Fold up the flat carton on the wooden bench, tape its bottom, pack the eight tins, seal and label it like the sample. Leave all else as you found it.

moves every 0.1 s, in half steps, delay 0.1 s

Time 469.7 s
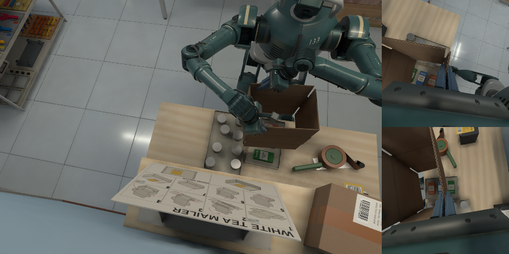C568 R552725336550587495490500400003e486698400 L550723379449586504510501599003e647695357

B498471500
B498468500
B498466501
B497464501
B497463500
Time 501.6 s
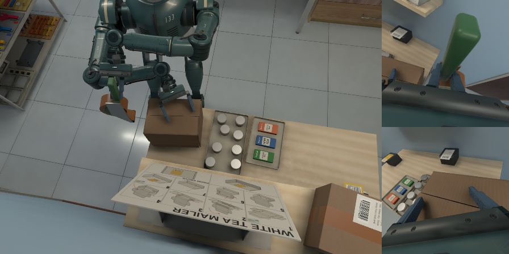C568 R473753365532555423408500461110e380729403 L415708363491556417401485501022e493690406

R498522499 L525544499
R498522499505502504500 L528544497502500501500
L528530497
L528516497
L528504497
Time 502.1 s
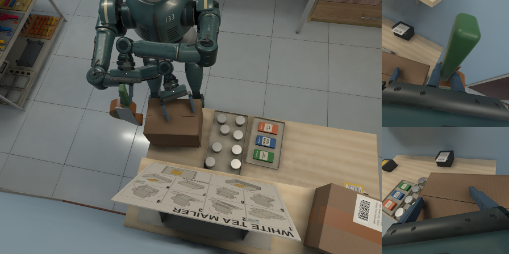C568 R473753365528553420406500467110e382730403 L421719363491556418401485501022e500695403

L528500497
R499522498 L528498497
L525498499
L521500498
hold
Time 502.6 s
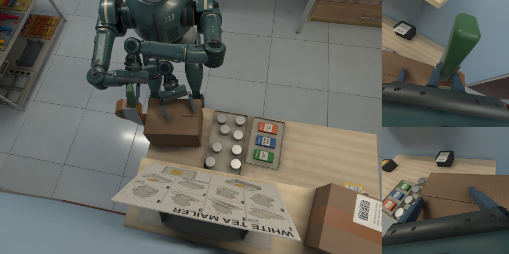C568 R473753365528553420406500467110e382730403 L427719363489556418402482502022e508696402

hold
hold
L509486496
L511472497500496494500
L511462497499496496500
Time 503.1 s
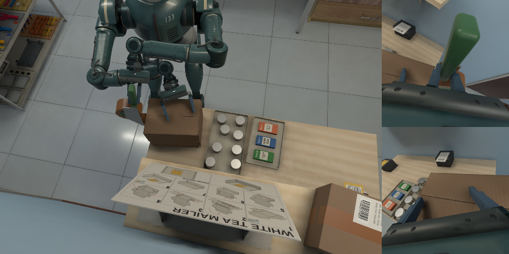C568 R473753365528553420406500467110e382730403 L428718363488556418402481502022e509696402

L511464497499498496500
L516466496498498499500
L524472496499498504500
L532482497498498508500
L536488498500498508500
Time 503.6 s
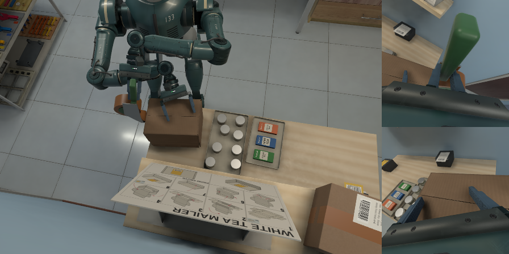C568 R473753365528553420406500467110e382730403 L431710363485555418403476501022e511694404

L536496498500498508500
L537500496502500509500
L539502494500500506500
L541504495501498504500
L542508497501498502500
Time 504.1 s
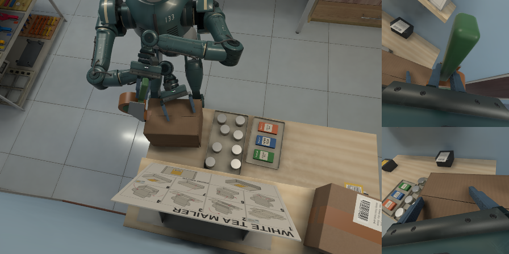C568 R473753365528553420406500467110e382730403 L439708363477552418407463502022e523697404

L542510497502498501500
L541514495502498499500
L535514495504498501500
L535516495502500501500
R496520499 L535516495502500501500
